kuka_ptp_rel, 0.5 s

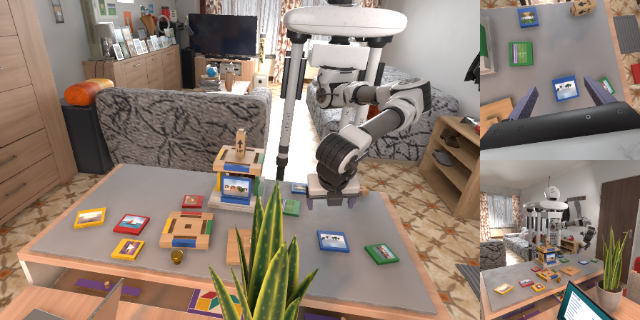R joints -31 104 104 77 59 106 132, 736 -37 130, -47 14 -87, -3 98 18, 90. Torso joints 677. Base. Camera 1383 -184 568, -88 -13 -46, -16 99 3

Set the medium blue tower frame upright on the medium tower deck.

PTP_REL {A1 0.33, A2 -7.60, A3 1.58, A4 -10.90, A5 -2.10, A6 1.33, A7 10.00}
